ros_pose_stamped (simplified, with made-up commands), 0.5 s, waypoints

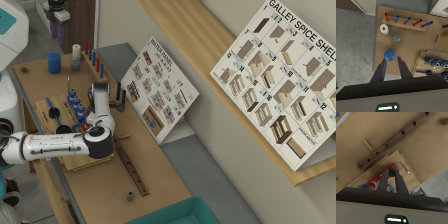R 434 -116 89, 0 0 -100, -70 -71 1, 22. L 451 413 203, 0 0 -100, 30 -95 0, 40. Base. Camera -77 -1211 1452, 44 57 -69, 87 -48 15
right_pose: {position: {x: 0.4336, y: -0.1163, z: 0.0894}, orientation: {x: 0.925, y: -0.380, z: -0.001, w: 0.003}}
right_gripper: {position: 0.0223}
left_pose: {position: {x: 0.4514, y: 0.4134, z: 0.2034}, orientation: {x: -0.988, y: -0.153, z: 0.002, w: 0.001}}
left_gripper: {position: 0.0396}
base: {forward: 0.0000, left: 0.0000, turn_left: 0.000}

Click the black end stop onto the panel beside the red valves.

right_pose: {position: {x: 0.4335, y: -0.1164, z: 0.0743}, orientation: {x: 0.925, y: -0.380, z: -0.001, w: 0.003}}
right_gripper: {position: 0.0000}
left_pose: {position: {x: 0.4514, y: 0.4136, z: 0.2032}, orientation: {x: -0.988, y: -0.153, z: 0.002, w: 0.001}}
base: {forward: -0.0001, left: 0.0000, turn_left: 0.000}
